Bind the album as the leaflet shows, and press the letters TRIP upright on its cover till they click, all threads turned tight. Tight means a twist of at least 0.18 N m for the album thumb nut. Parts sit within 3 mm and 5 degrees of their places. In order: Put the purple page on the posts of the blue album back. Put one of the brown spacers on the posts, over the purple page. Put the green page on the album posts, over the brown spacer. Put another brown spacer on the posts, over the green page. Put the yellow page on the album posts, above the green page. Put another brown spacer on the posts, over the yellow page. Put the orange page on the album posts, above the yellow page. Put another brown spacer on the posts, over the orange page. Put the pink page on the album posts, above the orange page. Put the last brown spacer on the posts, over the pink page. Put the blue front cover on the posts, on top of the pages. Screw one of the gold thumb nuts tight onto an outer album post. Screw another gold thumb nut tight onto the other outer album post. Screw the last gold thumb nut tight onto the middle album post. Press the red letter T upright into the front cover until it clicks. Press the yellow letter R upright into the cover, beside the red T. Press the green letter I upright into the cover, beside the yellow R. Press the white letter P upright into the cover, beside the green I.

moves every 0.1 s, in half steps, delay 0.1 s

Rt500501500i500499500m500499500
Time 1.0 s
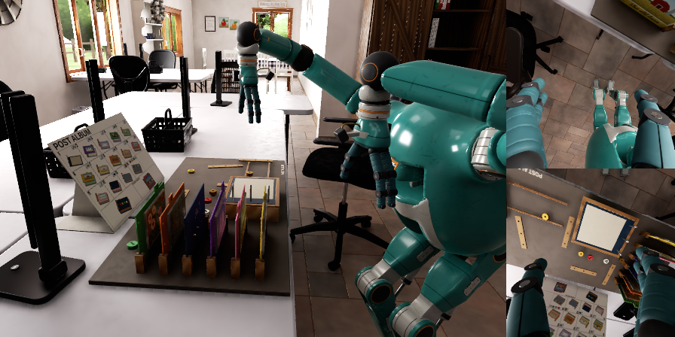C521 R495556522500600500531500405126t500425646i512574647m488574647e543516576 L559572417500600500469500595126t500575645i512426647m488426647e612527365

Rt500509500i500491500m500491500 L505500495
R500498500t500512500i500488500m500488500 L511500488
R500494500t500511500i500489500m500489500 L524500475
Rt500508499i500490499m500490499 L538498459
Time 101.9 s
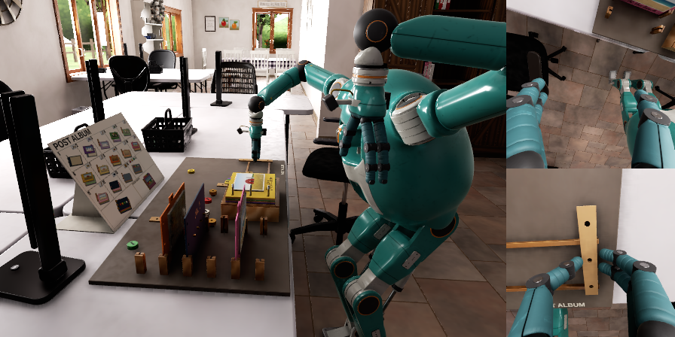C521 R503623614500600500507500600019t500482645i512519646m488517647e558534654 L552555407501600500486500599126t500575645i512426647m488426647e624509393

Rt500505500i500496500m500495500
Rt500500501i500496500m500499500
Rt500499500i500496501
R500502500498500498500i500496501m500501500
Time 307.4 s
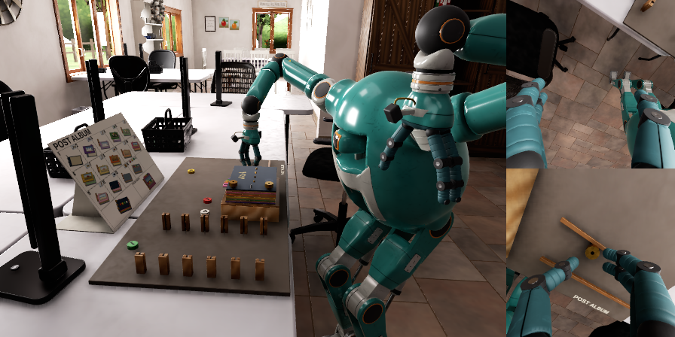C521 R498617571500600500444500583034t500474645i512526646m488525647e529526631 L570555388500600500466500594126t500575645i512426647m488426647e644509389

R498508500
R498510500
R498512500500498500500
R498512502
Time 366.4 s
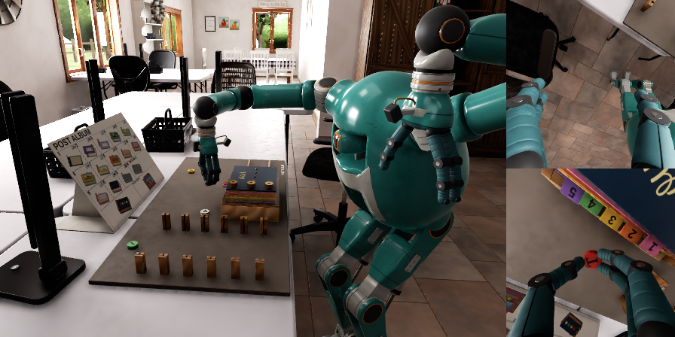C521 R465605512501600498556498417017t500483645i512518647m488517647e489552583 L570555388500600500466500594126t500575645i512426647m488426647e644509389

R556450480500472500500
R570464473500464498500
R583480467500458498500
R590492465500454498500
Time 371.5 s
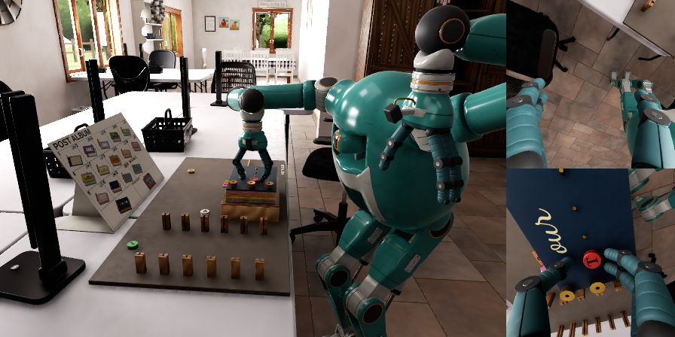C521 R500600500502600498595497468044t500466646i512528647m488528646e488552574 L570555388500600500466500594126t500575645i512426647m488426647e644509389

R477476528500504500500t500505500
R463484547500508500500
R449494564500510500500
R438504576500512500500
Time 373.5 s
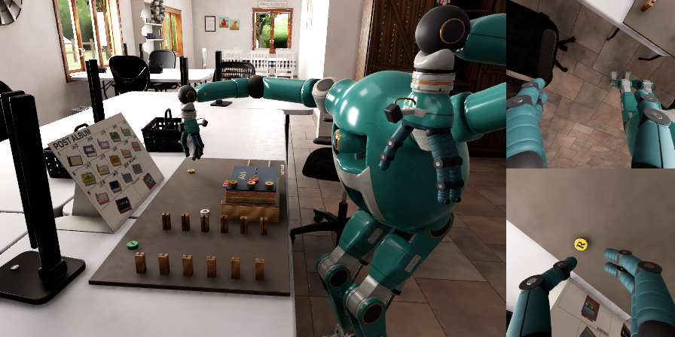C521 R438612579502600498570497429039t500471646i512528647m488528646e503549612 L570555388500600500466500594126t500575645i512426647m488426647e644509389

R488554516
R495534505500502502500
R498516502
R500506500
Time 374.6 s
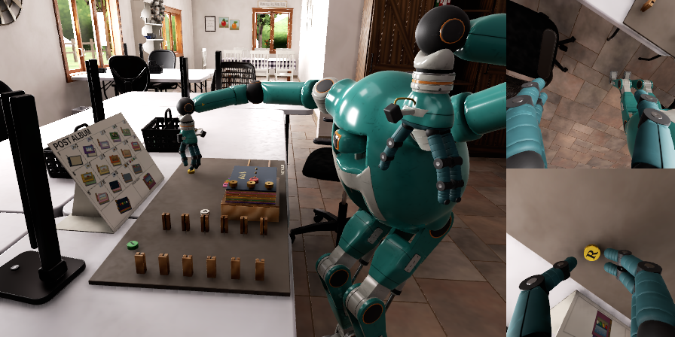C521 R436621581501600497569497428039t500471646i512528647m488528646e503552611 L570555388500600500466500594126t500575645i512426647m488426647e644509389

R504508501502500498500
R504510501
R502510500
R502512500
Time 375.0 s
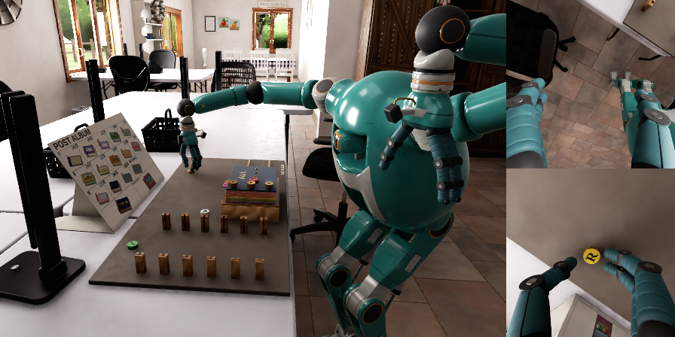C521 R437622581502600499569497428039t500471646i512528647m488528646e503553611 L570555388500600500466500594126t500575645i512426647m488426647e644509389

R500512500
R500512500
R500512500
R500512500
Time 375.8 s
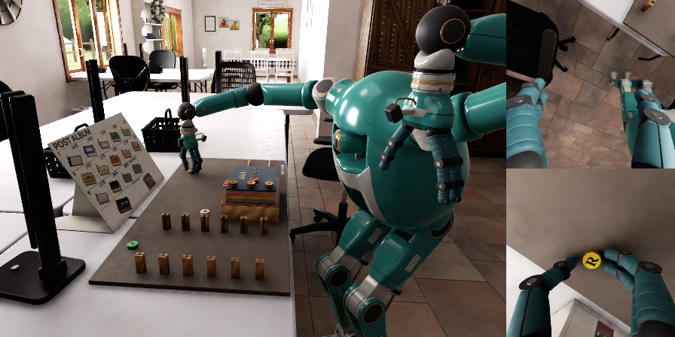C521 R437625581502600499569498428039t500471646i512528647m488528646e503554611 L570555388500600500466500594126t500575645i512426647m488426647e644509389

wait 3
Rt500504500i500496500m500497501
R502500500t500506500i500495500m500496501
Ri500495500m500495500
Rt500506500i500495500m500494500
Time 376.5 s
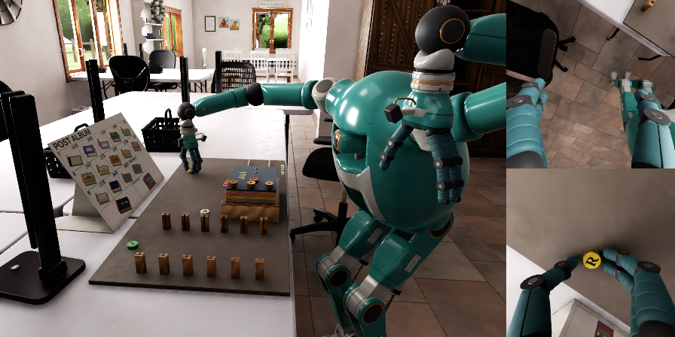C521 R437625581502600499569498428033t500475646i512524647m488525647e503554611 L570555388500600500466500594126t500575645i512426647m488426647e644509389

Rt500506500i500495500m500494500
Rt500506500i500495500m500494500
Rt500506500i500495500m500494500
Rt500501500i500498500m500497500
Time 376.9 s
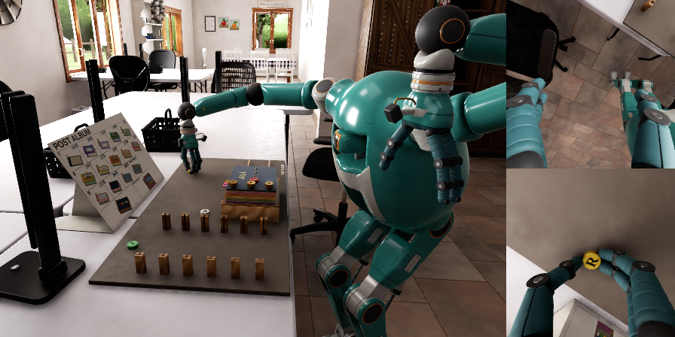C521 R437625581502600499569498428022t500480646i512520647m488520647e503554611 L570555388500600500466500594126t500575645i512426647m488426647e644509389

R500500498t500513495i500491497m500491497
Rt500525487i500482492m500481492
Rt500535480i500474488m500473487
Rt500532481
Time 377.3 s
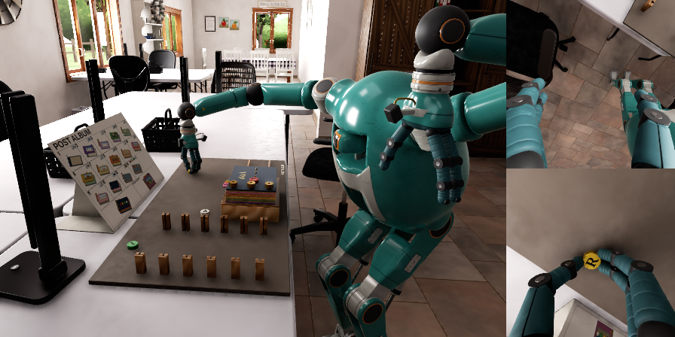C521 R437625581502600499569497428017t500483645i512517646m488518647e503554611 L570555388500600500466500594126t500575645i512426647m488426647e644509389

Rt500532482i500474489m500472487
Rt500531482i500474488
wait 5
R500496500
R500492500
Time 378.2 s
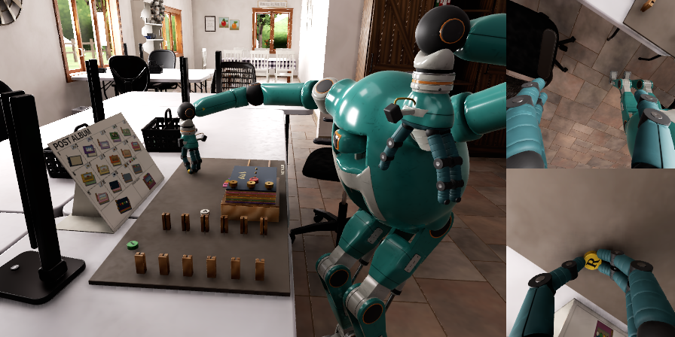C521 R437625581502600499569497428016t500484645i512517646m488518647e503554611 L570555388500600500466500594126t500575645i512426647m488426647e644509389

R503480497500498500500
R508466492500496500500
R517448481500490500500
R527436469500486500500
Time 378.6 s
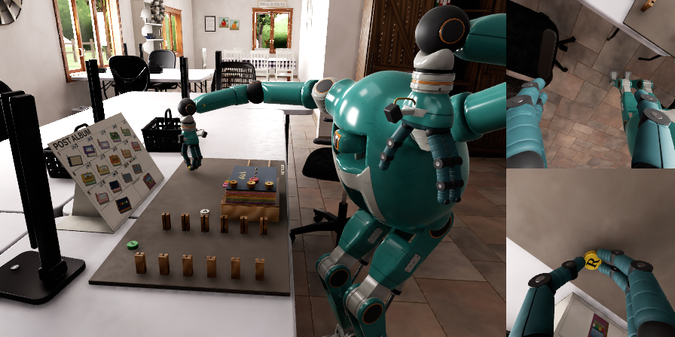C521 R439618579502600499572498431016t500484645i512517646m488518647e504551613 L570555388501600500466500594126t500575645i512426647m488426647e644509389

R536430457500480500500
R544430452500476500500
R550438444500472500500
R555452437500468500500
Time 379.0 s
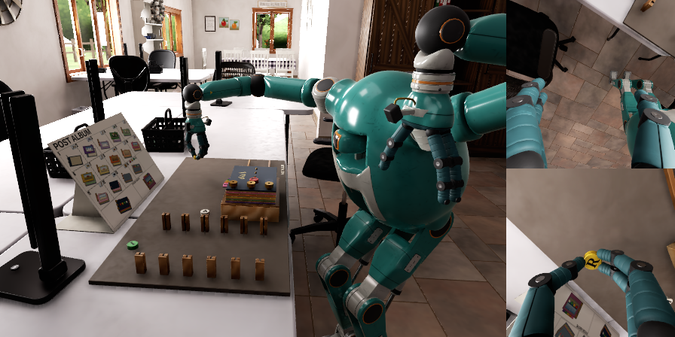C521 R448604569501600499583498444016t500484645i512517646m488518647e506544615 L570555388500600500466500594126t500575645i512426647m488426647e644509389

R563468430500464498500
R568482425498462498500
R569490421498462498500t500531483m500471486
R569492421500462500500
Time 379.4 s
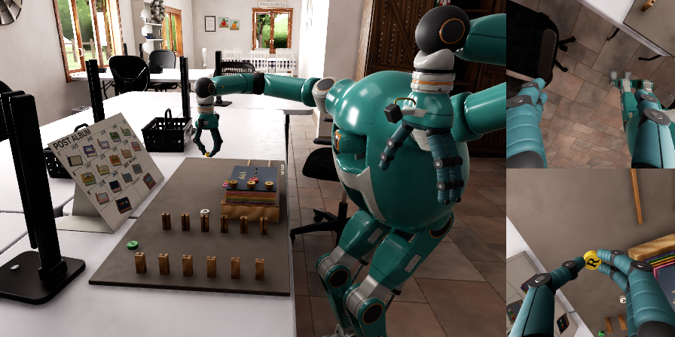C521 R462599553502600500595498469016t500484645i512517646m488518647e504544613 L570555388501600500466500594126t500575645i512426647m488426647e644509389

R569494419500460500500
R569494419500460498500
R571494420498460498500e472510459
R571496422498462498500e470508450
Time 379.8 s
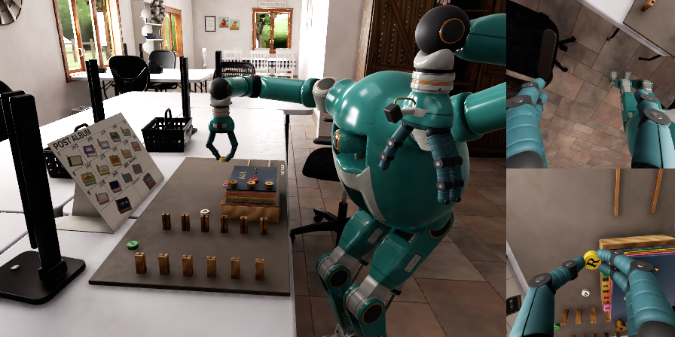C521 R477597535502600501600498498016t500484645i512517646m488518647e499546605 L570555388501600500466500594126t500575645i512426647m488426647e644509389

R571494420500460498500
R569494419500460498500
R566496425500462500500
R563498428498464500500
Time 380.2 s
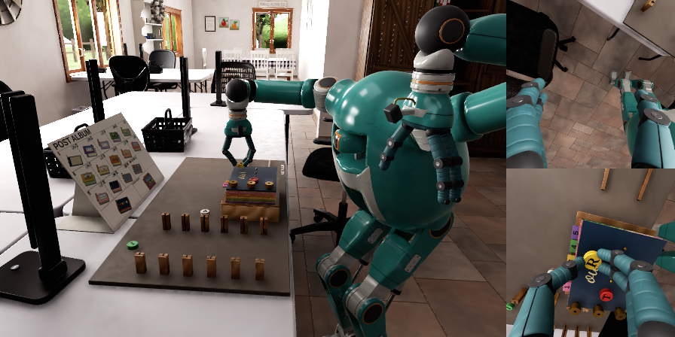C521 R492596518502600502596498527016t500484645i512517646m488518647e492549591 L570555388501600500466500594126t500575645i512426647m488426647e644509389

R552502442498472498500
R538506457500480498500
R522508476500488500500
R508508490
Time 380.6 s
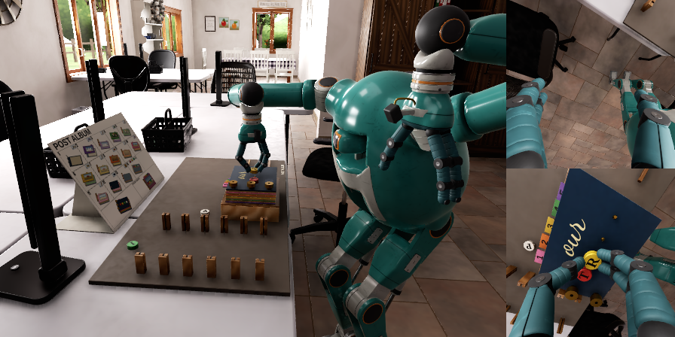C521 R501597509502600502591497542016t500484645i512517646m488518647e489552580 L570555388501600500466500594126t500575645i512426647m488426647e644509389

hold
R500502500
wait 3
R500500502
R499502504
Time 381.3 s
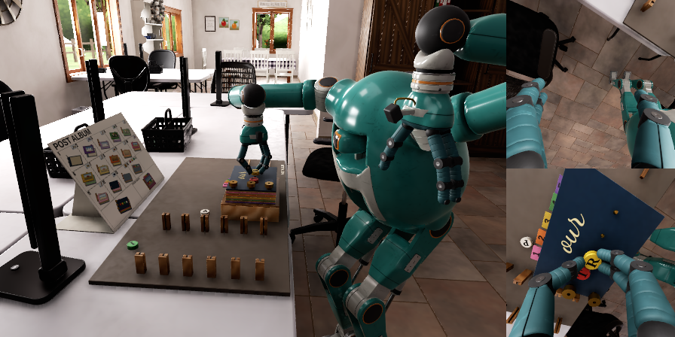C521 R501598508502600502590497543016t500484645i512517646m488518647e489552580 L570555388500600500466500594126t500575645i512426647m488426647e644509389

R497502503498500500500
R497504503
R500506502
R500510500500500502500
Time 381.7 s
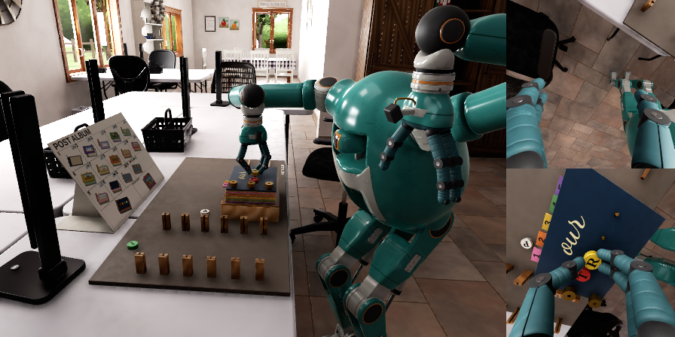C521 R500599509502600501590497543016t500484645i512517646m488518647e489553581 L570555388500600500466500594126t500575645i512426647m488426647e644509389

R500510500
R500510500
R500510500
R500514500
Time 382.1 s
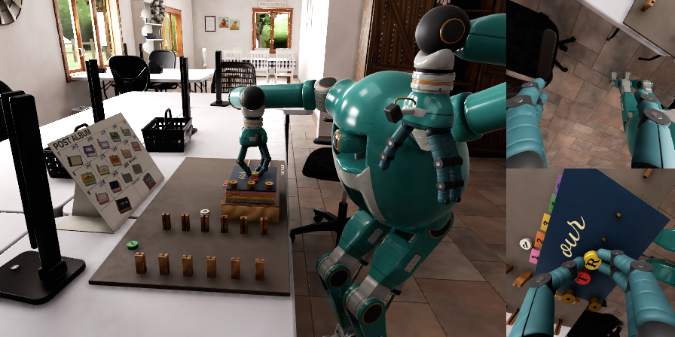C521 R500600509501600500590499543016t500484645i512517646m488518647e489553581 L570555388500600500466500594126t500575645i512426647m488426647e644509389

R500518500
R500518500t500530484m500471486
R500500500t500532482i500475489m500473488
hold
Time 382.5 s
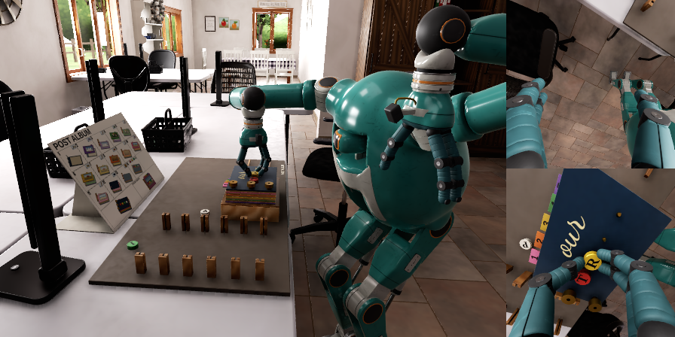C521 R500600509501600500590499543016t500484645i512517646m488518646e489553581 L570555388500600500466500594126t500575645i512426647m488426647e644509389

hold
hold
hold
hold
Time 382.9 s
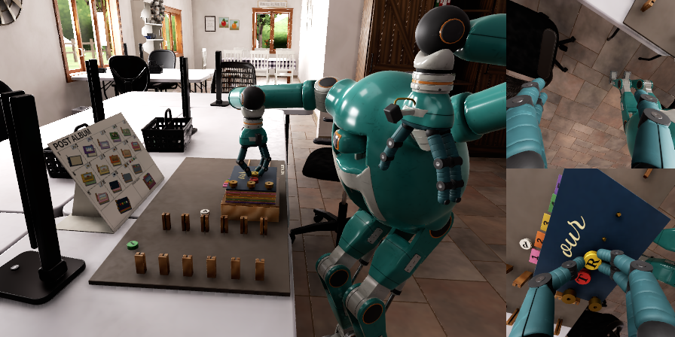C521 R500600509502600501590498543016t500484645i512517646m488518647e489553581 L570555388500600500466500594126t500575645i512426647m488426647e644509389

Rt500520490i500484494m500483493
Rt500504499i500497499m500497499
Rt500499500i500501500m500501500
Rt500498500i500502500m500502500
Rt500497500i500503500m500503500
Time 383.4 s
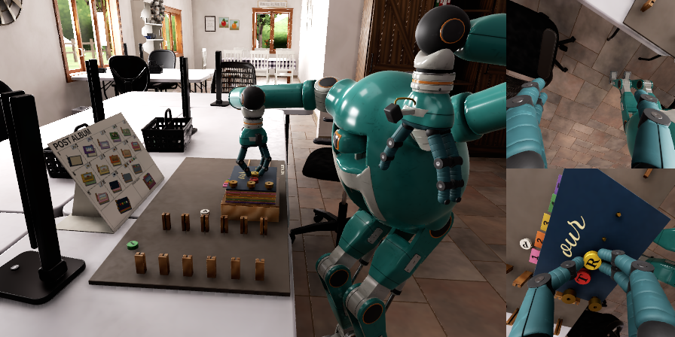C521 R500600509502600501590498543021t500481645i512519646m488520647e489553581 L570555388500600500466500594126t500575645i512426647m488426647e644509389

Rt500495500i500505500m500505500
Rt500493500i500506500m500505500
Rt500495500i500504500m500503500
hold
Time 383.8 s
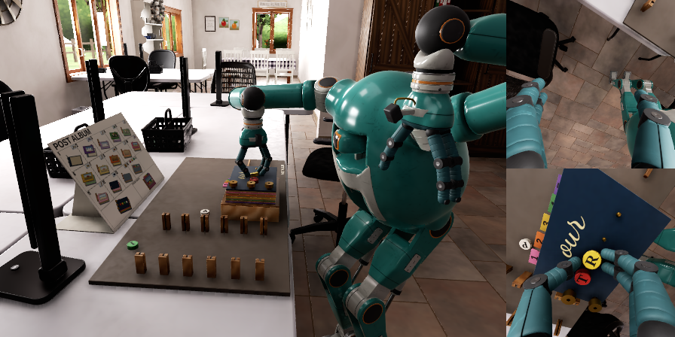C521 R500600509502600501590498543032t500475645i512524646m488525647e489553581 L570555388500600500466500594126t500575645i512426647m488426647e644509389

hold
R500498500
R500496500
R502492500
R502488500500500502500
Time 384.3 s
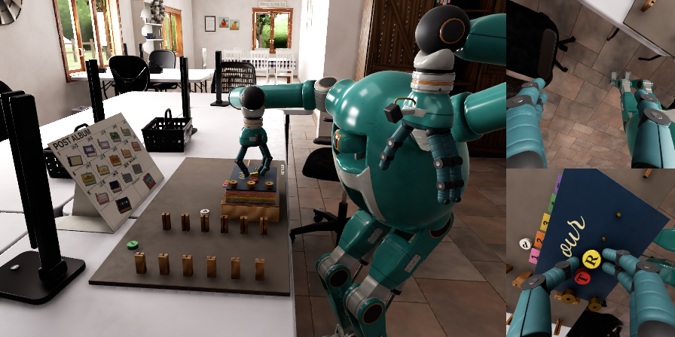C521 R501599509502600501590498543033t500475645i512525646m488525647e489553581 L570555388500600500466500594126t500575645i512426647m488426647e644509389

R502486500
R502486500
hold
R500496498
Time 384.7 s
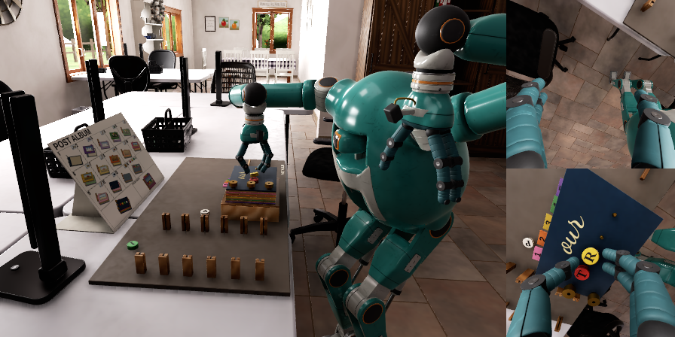C521 R501597509501600500590499543033t500475645i512525646m488525647e489552581 L570555388500600500466500594126t500575645i512426647m488426647e644509389

hold
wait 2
Rt500506500i500494500m500493499
Rt500504500i500498500m500497499
Rt500511497i500492498m500490497
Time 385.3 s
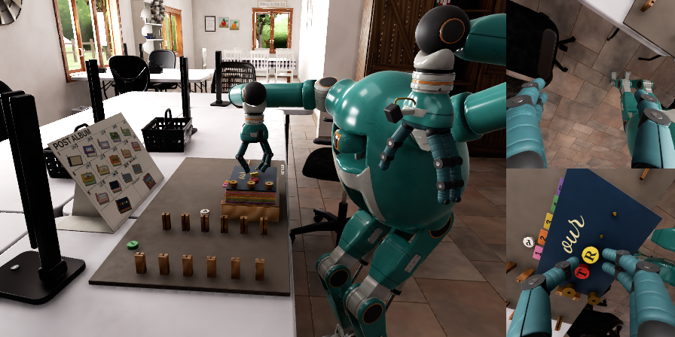C521 R501597509501600500590499543029t500477645i512523646m488523647e489552581 L570555388500600500466500594126t500575645i512426647m488426647e644509389

Rt500504500i500496500m500496500
Rt500503501
Rt500501502i500498501m500498502
Rt500502501i500496501m500497501
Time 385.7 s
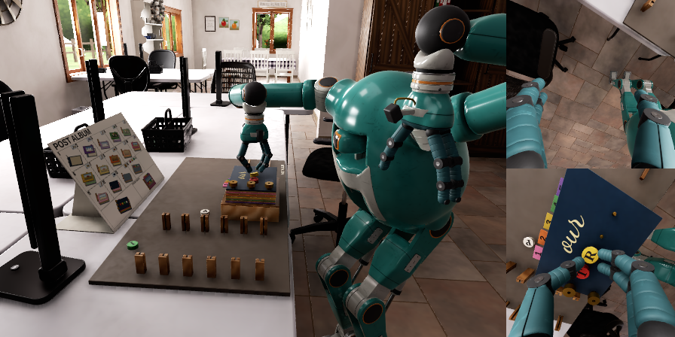C521 R501597509501600500590499543018t500483645i512518646m488517646e489552581 L570555388500600500466500594126t500575645i512426647m488426647e644509389

Rt500504499i500498500m500498500
Rt500517493i500487496m500487495
Rt500501500i500498500m500498500
hold
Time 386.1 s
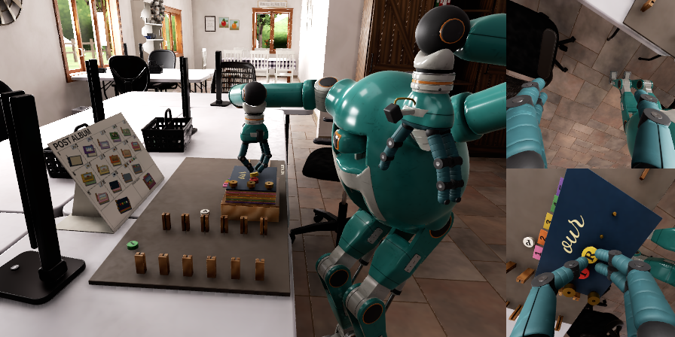C521 R501597509501600500590499543000t500493642i512510645m488509644e489552581 L570555388500600500466500594126t500575645i512426647m488426647e644509389

R500504500m500505502
R500506500500500502500
R500510500
R500510500t500499500
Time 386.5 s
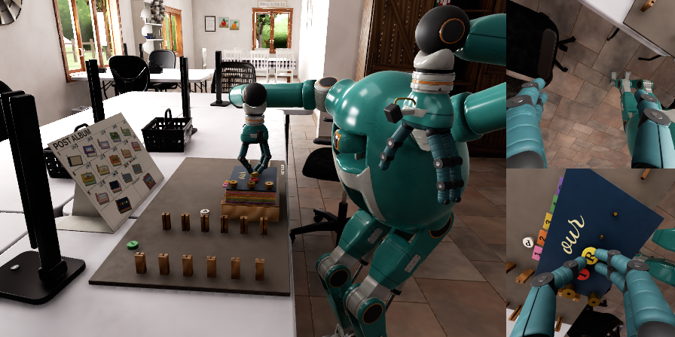C521 R501598509500600500590500543011t500486645i512514647m488514646e489552581 L570555388500600500466500594126t500575645i512426647m488426647e644509389

R500512500
R500516500
R500516500t500498501
R498500500
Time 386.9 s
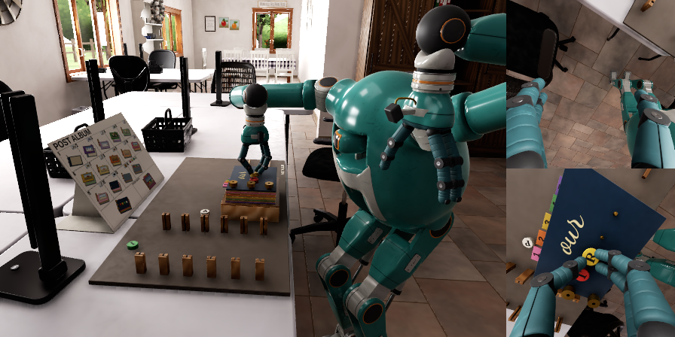C521 R501598509500600500590500543011t500486645i512514646m488514646e489552581 L570555388500600500466500594126t500575645i512426647m488426647e644509389

hold
Ri500501501
hold
hold
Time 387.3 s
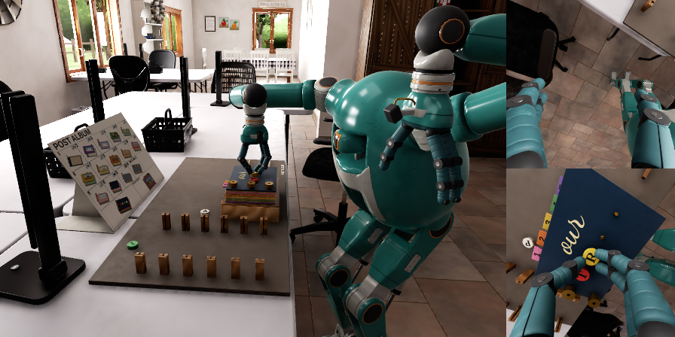C521 R501598509500600500590500543012t500484646i512514646m488514646e489552581 L570555388500600500466500594126t500575645i512426647m488426647e644509389

R500502500
Rt500495500i500506501m500504500
Rt500487500i500514501m500510500
Rt500486500i500516500
Rt500492500i500509500
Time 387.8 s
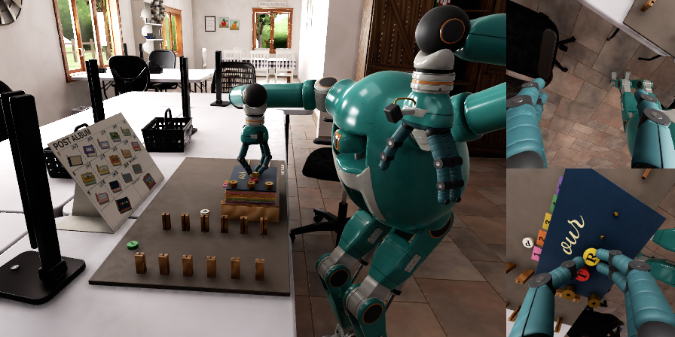C521 R501598509500600500590500543026t500477646i512521647m488519647e489552581 L570555388500600500466500594126t500575645i512426647m488426647e644509389

Rt500499500i500502499
Rt500502500i500498500
hold
R500498500i500498500
R500494500t500501500
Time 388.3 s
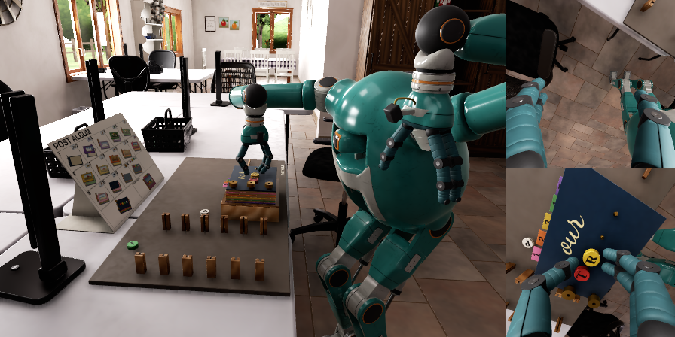C521 R501598509500600500590500543034t500474646i512525647m488524647e489552581 L570555388500600500466500594126t500575645i512426647m488426647e644509389

R500492500
R502492500
hold
hold
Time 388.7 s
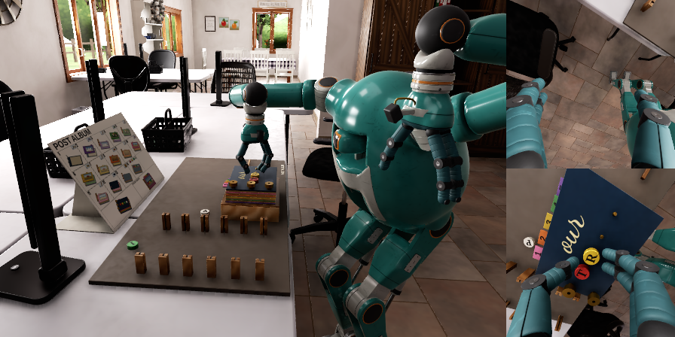C521 R501597509500600500590500543033t500474646i512525647m488524647e489552581 L570555388500600500466500594126t500575645i512426647m488426647e644509389

hold
Rt500506500i500491500m500492500
Ri500489500m500490500
Ri500495500m500495500
Rt500506500i500495500m500495500
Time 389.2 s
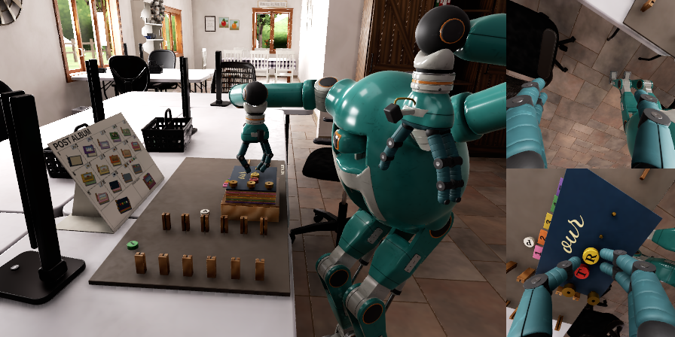C521 R501597509500600500590500543021t500479646i512517647m488518647e489552581 L570555388500600500466500594126t500575645i512426647m488426647e644509389

Rt500502500i500499500m500499500
Rt500509497i500492498m500492498
Rt500503500i500498500m500498500
Rt500510496i500493497m500493497
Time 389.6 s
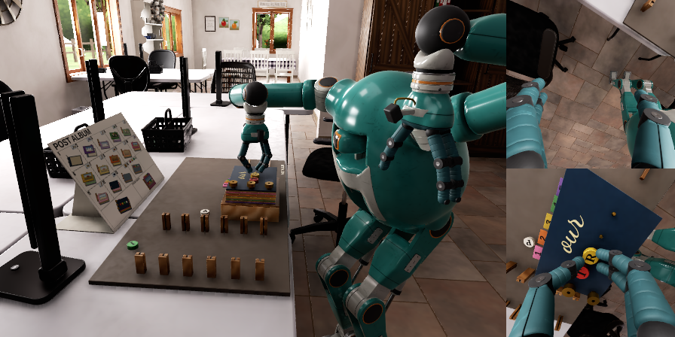C521 R501597509500600500590500543011t500485645i512513646m488513646e489552581 L570555388500600500466500594126t500575645i512426647m488426647e644509389

Rt500499501i500502501m500502501
R498504500t500498501
R498508500
R500510500498500500500
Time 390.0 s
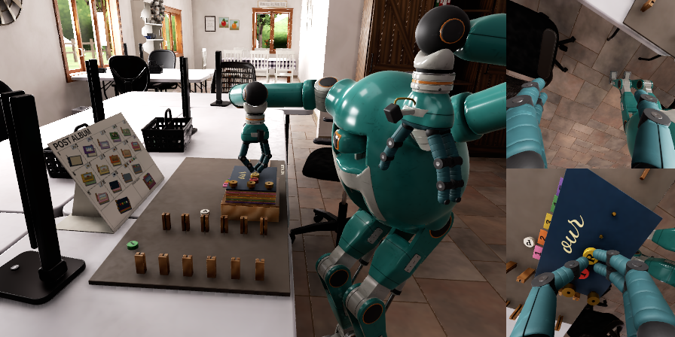C521 R501597509500600500590500543009t500486645i512513647m488513646e489552581 L570555388500600500466500594126t500575645i512426647m488426647e644509389

R500510500
R498510500
R498512500
R498512500
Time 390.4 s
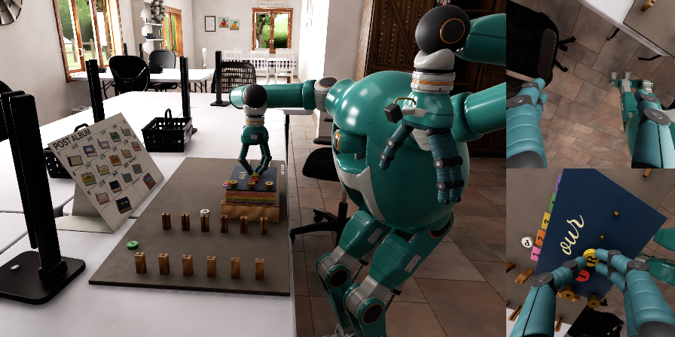C521 R501599509500600499590500543011t500485645i512514647m488514646e489553582 L570555388500600500466500594126t500575645i512426647m488426647e644509389

R498512502
Rt500499500
R498512500
hold
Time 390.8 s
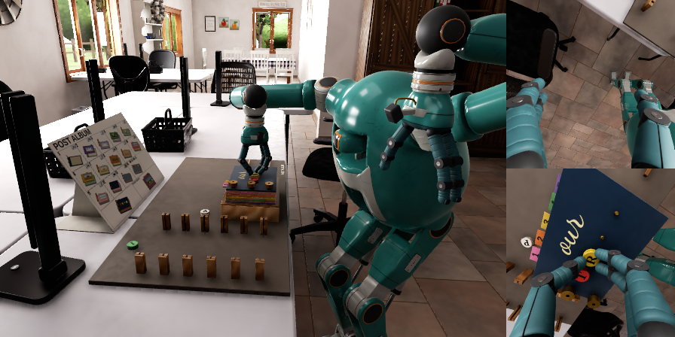C521 R501599509500600499590500543012t500485645i512514647m488514645e489553582 L570555388500600500466500594126t500575645i512426647m488426647e644509389

Rm500500502
R498500500500500500500
hold
hold
R500504500m500500501
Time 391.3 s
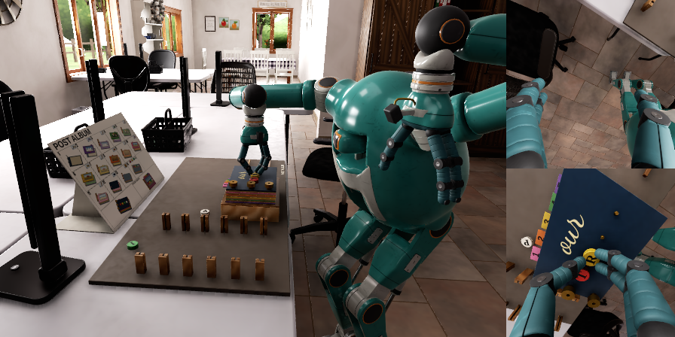C521 R501599509501600499590500543012t500485645i512514647m488514647e489553582 L570555388500600500466500594126t500575645i512426647m488426647e644509389

R500500500500500500500
hold
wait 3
Rt500492500i500508500m500510500
Rt500489500i500511499m500515499
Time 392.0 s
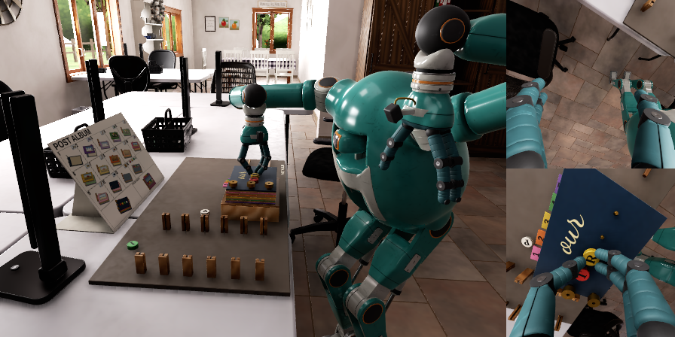C521 R501598509501600499590500543014t500483645i512515647m488514647e489553582 L570555388500600500466500594126t500575645i512426647m488426647e644509389

Rm500516499
Ri500506500m500507499
Rm500501500
Rm500497500
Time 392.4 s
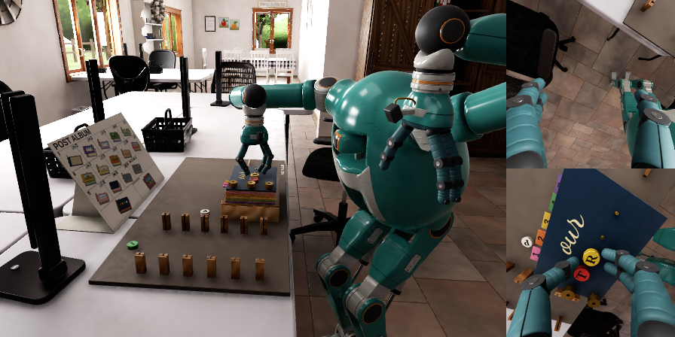C521 R501599509501600499590500543035t500474645i512525647m488527646e489553582 L570555388500600500466500594126t500575645i512426647m488426647e644509389

R500504500
R500514500502500500500
R500518498
R498514498502502498500
R498510498502502498500
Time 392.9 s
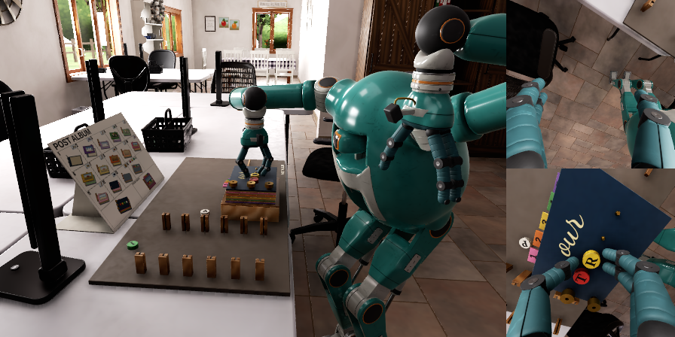C521 R501601508501600500590499543034t500474645i512525647m488525646e489554581 L570555388500600500466500594126t500575645i512426647m488426647e644509389

R500500500500500500500
hold
R500500500500500500500
hold
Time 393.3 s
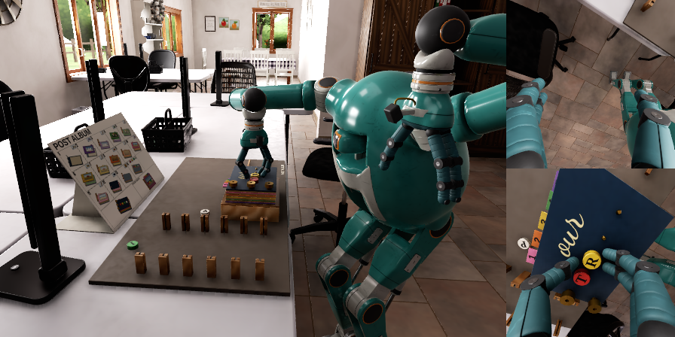C521 R501601508501600500591499542034t500474645i512525647m488525646e489554581 L570555388501600500466500594126t500575645i512426647m488426647e644509389

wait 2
Rt500501500i500498500m500499500
R500500500502500498500t500504500i500495500m500495500
Ri500495500
Rt500504500i500495500m500495500
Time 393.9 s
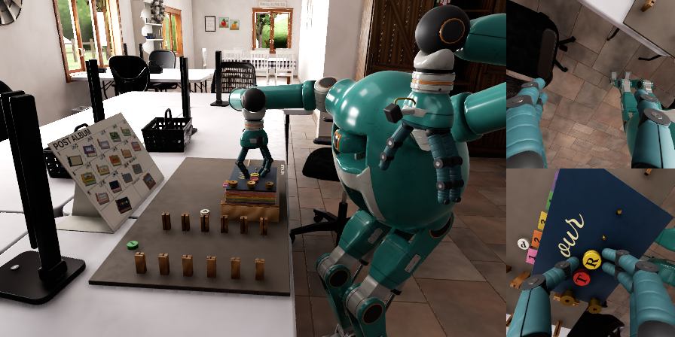C521 R501601508502600502591498542030t500476645i512523647m488523646e489554580 L570555388500600500466500594126t500575645i512426647m488426647e644509389

Rt500504500i500495500m500495500
Rt500504500i500495500m500495500
Rt500504500i500494500m500499500
Rt500501500i500498499m500499500
